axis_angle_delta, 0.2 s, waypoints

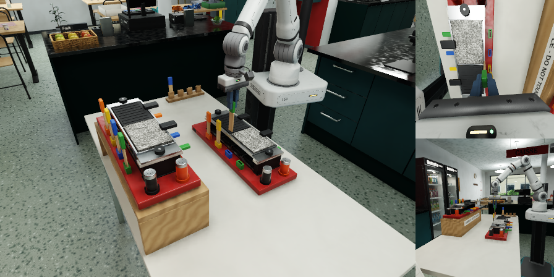R 364 -389 247, -1 0 -100, 33 -95 0, 11. Base. Camera 1233 -729 719, -80 22 -56, 27 96 0

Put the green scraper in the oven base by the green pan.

position: 6.1 0.3 -0.1; rotation: -0.06 -0.18 -0.98 2.5; gripper: 0.0
base: 0.0 0.0 0.0
